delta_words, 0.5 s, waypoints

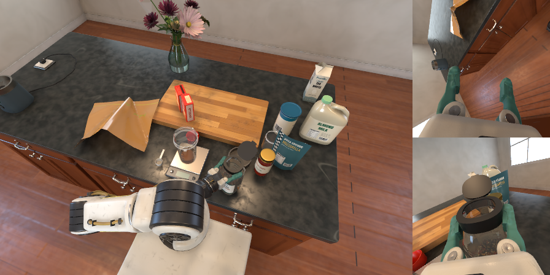R 97 729 379, 77 0 64, 64 0 -77, 71. L -553 561 93, -3 73 68, 12 68 -73, 72. Camera 916, 0 82 58, 100 0 0

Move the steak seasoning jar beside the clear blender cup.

R left 86 up 34 near 11 ccw 8 close 39 L near 1
